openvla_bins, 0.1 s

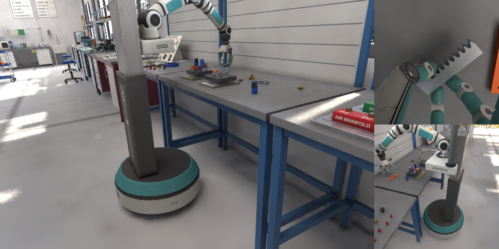R 304 -479 2007, 5 93 35, -77 -19 61, 23, tips 0 -14 150, 112 -37 129, 11 17 148, -14 21 147, -42 -14 146. Base. Camera 1150, -6 -93 -35

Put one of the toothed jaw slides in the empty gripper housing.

125 132 111 128 144 134 13 128 128 128 128 128 128 128 128 128 128 128 128 128 128 128 128 128 128
